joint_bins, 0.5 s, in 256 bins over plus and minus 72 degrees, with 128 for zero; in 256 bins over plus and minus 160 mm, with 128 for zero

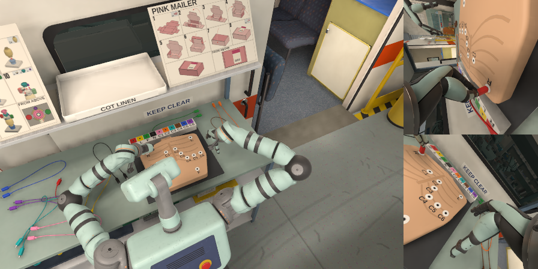R joints 75 137 -26 134 -85 68 -158, 439 -318 132, 0 0 -100, 100 0 0, 81, tips 13 -10 103, 18 89 104, 3 90 105. L joints 103 45 -48 110 89 -83 2, 587 -35 89, 66 0 -75, 6 100 5, 0, tips 13 -35 104, 14 -43 105, 5 -38 53. Torso joints 57. Base. Camera -223 49 1096, 58 -27 -76, -44 -90 -2

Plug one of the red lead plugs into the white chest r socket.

130 129 126 129 129 127 128 255 128 128 128 128 128 128 128 128 128 134 130 128 133 133 124 136 62 126 155 134 124 97 135 128 129 135 128 128 128 128
